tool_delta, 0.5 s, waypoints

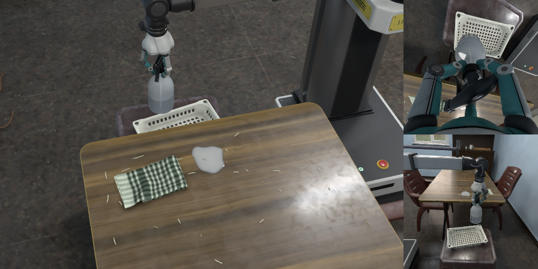R -120 1096 1284, 1 100 0, 99 -1 10, 22, tips 0 -17 146, 17 10 146, -17 10 146. Camera 1935, 1 73 68, 100 -1 0

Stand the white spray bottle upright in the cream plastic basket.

R500500558500500500485t500521489i471483479m528485481
